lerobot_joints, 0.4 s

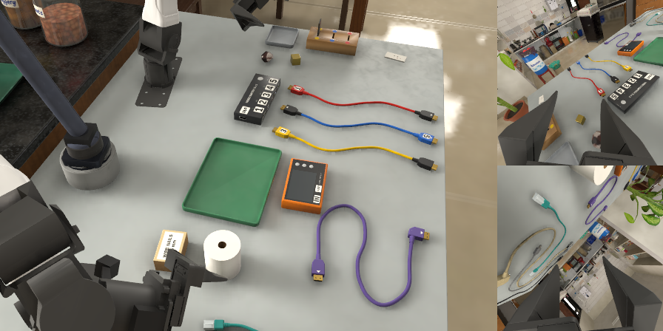R joints -42 -49 152 30 43 10, 280 -324 127, 87 21 -46, 13 78 61, 75. L joints -60 13 125 68 19 29, 310 394 142, 75 -60 -29, -64 -54 -54, 75. Camera 348 -591 654, -6 70 -72, 100 10 1
{"right_j1.pos": -42.3, "right_j2.pos": -49.1, "right_j3.pos": 151.7, "right_j4.pos": 29.8, "right_j5.pos": 42.5, "right_j6.pos": 9.5, "right_grip.pos": 100, "left_j1.pos": -59.7, "left_j2.pos": 12.7, "left_j3.pos": 124.6, "left_j4.pos": 67.8, "left_j5.pos": 18.6, "left_j6.pos": 29.2, "left_grip.pos": 100}

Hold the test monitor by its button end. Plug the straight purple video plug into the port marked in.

{"right_j1.pos": -40.7, "right_j2.pos": -48.8, "right_j3.pos": 151.1, "right_j4.pos": 29.8, "right_j5.pos": 44.0, "right_j6.pos": 9.1, "right_grip.pos": 95, "left_j1.pos": -58.7, "left_j2.pos": 11.3, "left_j3.pos": 124.1, "left_j4.pos": 68.0, "left_j5.pos": 18.8, "left_j6.pos": 28.6, "left_grip.pos": 100}
